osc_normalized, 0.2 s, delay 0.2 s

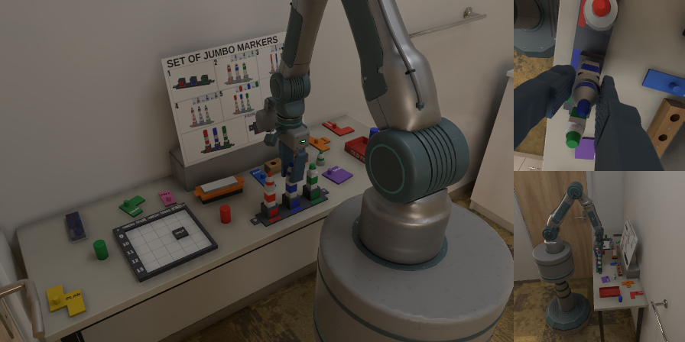R 416 -116 106, -1 1 -100, 97 -25 -1, 27. Base. Camera -233 610 784, 60 -56 -57, -70 -72 -2

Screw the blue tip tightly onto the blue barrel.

[-0.008, -0.013, -0.001, -0.007, 0.004, -0.266, 0.18, 0.000, 0.000, 0.000]
